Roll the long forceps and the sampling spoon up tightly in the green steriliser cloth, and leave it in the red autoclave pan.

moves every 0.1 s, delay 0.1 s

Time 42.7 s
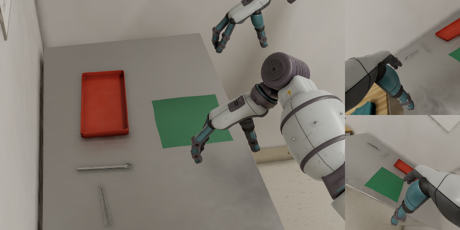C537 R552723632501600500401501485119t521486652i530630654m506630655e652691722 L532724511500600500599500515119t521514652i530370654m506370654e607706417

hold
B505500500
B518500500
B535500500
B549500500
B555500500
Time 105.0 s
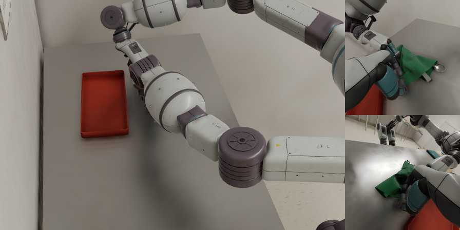C537 R472781664500600497563498423002t524542632i527574634m509554592e557702683 L479781632499600503520503402002t524458633i527426634m509445593e541728509

R499502500t501508497 Lt501492497m500500496
Rt501507498i501494499m500500496 Li501506498m500500496
R500501499t501505499i501496500m500500496 Lt500495500i500504500m500500496
Rt500504500i500496500m500500496 L500501501m500500496
R501501500t500505499i500496499m500500496 Lt501495499i501505499m500500496
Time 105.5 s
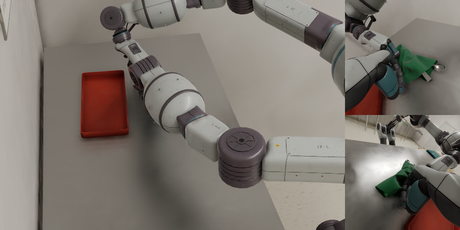C537 R472782664500600497563497423000t525549630i528567632m509554586e557702683 L479781632500600503520503402000t525451630i528432632m509445586e541728509

Rt500504499i500496499m500500496 Li501505499m500500496
Rt500502500i500498500m500500496 L499502501t500497500i500503500m500500496
R500502500t500501501i500499501m500501497 Lt500499500i500502500m500500496
Rt500504499i500497500 Lt500496499i500504499m500499498
R500502500t501507497i501494498m500502499 Lt501493497i501507497
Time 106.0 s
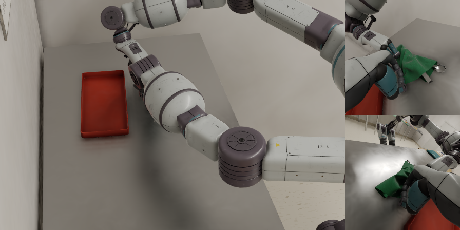C537 R472781663500600497563497423000t525549632i528567633m509555580e557702683 L479781632499600503520503402000t525451631i528433633m509444579e541728509

Rt501508496i501493497 Lt501492497
Rm500501499
Lm500500499
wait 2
R500497502500505500500 L500497499
R502492503500509500500 L501492498500499500500
R503486504500513500500 L501486497500498500500i502508497
R504482503500514500500 L502483496500498500500t501492496
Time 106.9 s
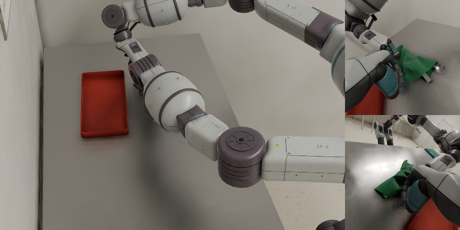C537 R472780664500600497559498419000t525550632i528566634m509556579e559701685 L479780632500600503521503402000t525451632i528433634m509444578e541727508

R503483503500513500500i501493497 L503483496500498500500
R503487503499511499500 L502487496t501491496
R501493502499507500500t501509496 L500493498i500508496
hold
R499500500500500500500i501492496
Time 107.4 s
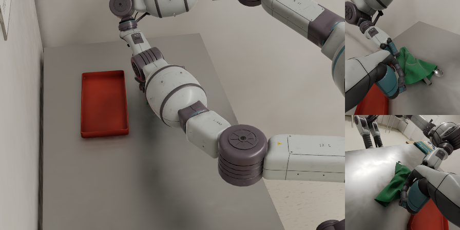C537 R474773665500600497541497409000t524550632i528566634m509556579e566699691 L480773630499600503523503403000t525451632i529433635m509444578e541724505

Lt502490495
R500500499
Ri502492495
Rt502509495 L501500500
hold
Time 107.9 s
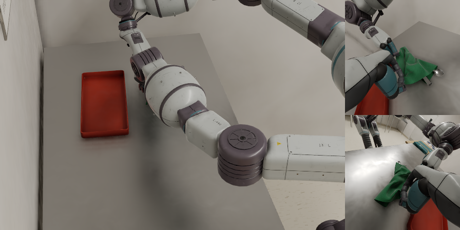C537 R474773665500600497541497409000t524550632i528566635m509556579e565699691 L480773630500600503523503403000t524451633i528433635m509444578e541724506

L501500500
hold
hold
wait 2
R506493503500505500500 L507492501
R513486506500511500500 L514484503500499500500e500486493
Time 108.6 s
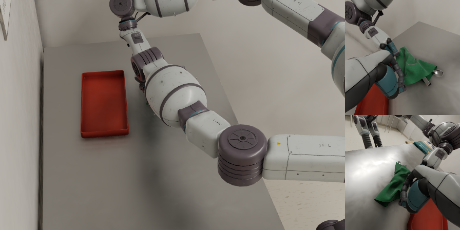C537 R474773665501600497540497408000t525550632i529566635m509556579e567698692 L481773630500600503523503403000t524451633i528433635m509444578e541723505

R519480509500515500500 L520477504e500481492
R522477510500516500500 L523476505500499500500e500482493
R520476510500516499500 L521477503e500484494
R517477508500516499500 L517478502e500483496
R512479505499512500500 L512479501500498500500e500484497
